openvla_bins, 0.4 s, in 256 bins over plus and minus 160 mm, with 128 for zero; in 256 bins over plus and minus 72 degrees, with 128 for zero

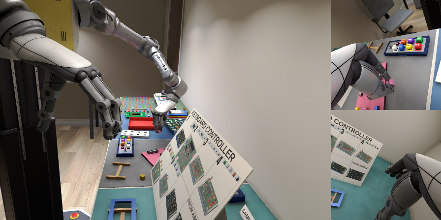R -144 25 372, -1 96 28, 99 5 -13, 104, tips 9 -10 133, 25 112 135, 7 113 135, -11 113 131. L -33 94 1079, -8 97 24, 62 -14 77, 3, tips 16 -35 135, 17 -61 136, 7 -47 73, -11 -44 64. Base. Camera 480, 6 -96 -28

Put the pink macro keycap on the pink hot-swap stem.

128 128 128 128 128 128 255 128 128 128 128 128 128 128 128 128 128 128 128 96 131 110 125 186 145 0 128 128 129 128 128 128 128 128 128 128 128 128 128 128 128
